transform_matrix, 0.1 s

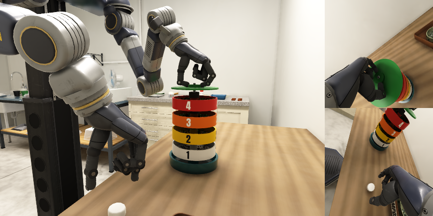R 401 -297 91, -9 -15 -99, 49 85 -17, 46, tips 15 7 126, 17 90 127, 5 46 96, -10 37 80, -20 37 67. L 472 5 230, -1 -2 -100, -100 0 1, 19, tips 16 -23 107, 17 -69 108, 6 -45 63, -10 -43 56, -22 -42 51. Base. Camera 605 -563 268, -38 91 -16, 92 38 -1
right matrix: -0.865 0.494 -0.089 0.401 0.502 0.852 -0.147 -0.297 0.003 -0.172 -0.985 0.091; gripper: 0.046; thumb: 0.015 0.007 0.126; index: 0.017 0.090 0.127; middle: 0.005 0.046 0.096; ring: -0.010 0.037 0.080; little: -0.020 0.037 0.067
left matrix: 0.004 -1.000 -0.005 0.472 -1.000 -0.004 -0.019 0.005 0.019 0.005 -1.000 0.230; gripper: 0.019; thumb: 0.016 -0.023 0.107; index: 0.017 -0.069 0.108; middle: 0.006 -0.045 0.063; ring: -0.010 -0.043 0.056; little: -0.022 -0.042 0.051
base: 0.000 0.000 0.000

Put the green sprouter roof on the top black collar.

right matrix: -0.865 0.494 -0.088 0.401 0.502 0.852 -0.147 -0.297 0.002 -0.172 -0.985 0.091; gripper: 0.096; thumb: 0.015 -0.012 0.123; index: 0.021 0.106 0.124; middle: 0.004 0.100 0.126; ring: -0.013 0.106 0.121; little: -0.030 0.093 0.107
left gripper: 0.004; thumb: 0.016 -0.026 0.106; index: 0.018 -0.064 0.106; little: -0.021 -0.041 0.052
